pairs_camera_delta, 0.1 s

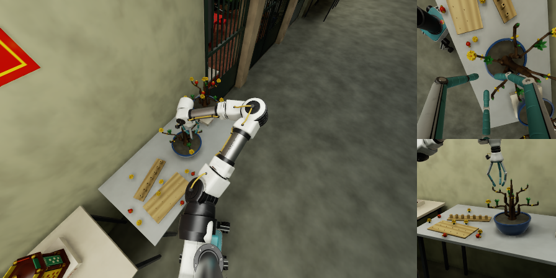R -115 -32 1058, 2 49 87, -13 -86 49, 44, tips 0 -29 200, 24 14 200, -25 14 199. Base. Head -83 58. Camera 1256, 0 -53 -85

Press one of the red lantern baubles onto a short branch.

position x=-45 y=+55 z=+5 rotation rx=-0.1 ry=-9.4 rz=-18.3 grip=-1 thumb thumb_x=+0 thumb_y=+0 thumb_z=+0 index index_x=+0 index_y=+0 index_z=+0 middle middle_x=+1 middle_y=+0 middle_z=+0 | base forward=+0 left=+0 turn_left=+0.0 | head pan=+0.1 tilt=+0.0
